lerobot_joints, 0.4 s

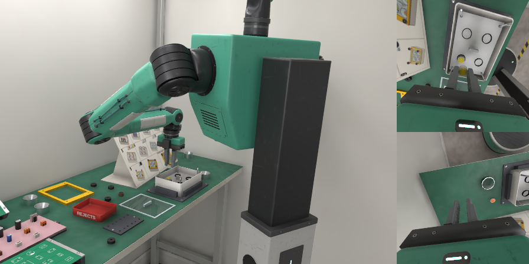R joints 85 46 -107 89 -94 69 -165, 624 -301 179, 0 0 -100, -49 87 0, 16. L joints 55 19 -79 94 57 -91 14, 521 14 123, -1 0 -100, -85 -53 0, 20. Torso joints 798. Base. Camera -769 688 635, 82 -51 -24, -52 -85 6
{"right_j1.pos": 84.7, "right_j2.pos": 46.3, "right_j3.pos": -107.3, "right_j4.pos": 89.4, "right_j5.pos": -94.2, "right_j6.pos": 68.8, "right_j7.pos": -165.0, "right_grip.pos": 15, "left_j1.pos": 54.9, "left_j2.pos": 19.0, "left_j3.pos": -79.2, "left_j4.pos": 94.4, "left_j5.pos": 57.1, "left_j6.pos": -90.7, "left_j7.pos": 14.1, "left_grip.pos": 19, "t1.pos": 798.1, "forward.pos": 0.0, "left.pos": 0.0, "turn_left.pos": 0.0}

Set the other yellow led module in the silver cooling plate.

{"right_j1.pos": 84.7, "right_j2.pos": 46.2, "right_j3.pos": -107.3, "right_j4.pos": 89.5, "right_j5.pos": -94.2, "right_j6.pos": 68.9, "right_j7.pos": -164.9, "right_grip.pos": 15, "left_j1.pos": 55.1, "left_j2.pos": 7.2, "left_j3.pos": -80.6, "left_j4.pos": 86.0, "left_j5.pos": 55.0, "left_j6.pos": -91.3, "left_j7.pos": 15.3, "left_grip.pos": 0, "t1.pos": 798.1, "forward.pos": 0.0, "left.pos": -0.3, "turn_left.pos": 0.0}
